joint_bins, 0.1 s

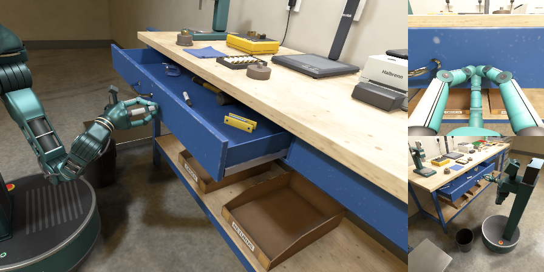R joints 65 28 113 114 -80 72, 469 -284 784, 100 1 9, 5 -86 -50, 0, tips 0 -8 153, 6 3 153, -7 4 153. Torso joints 198. Camera 195 -991 1138, 48 71 -51, 85 -51 9

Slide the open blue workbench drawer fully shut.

119 133 119 123 132 122 0 128 128 128 128 128 128 128 128 128 128
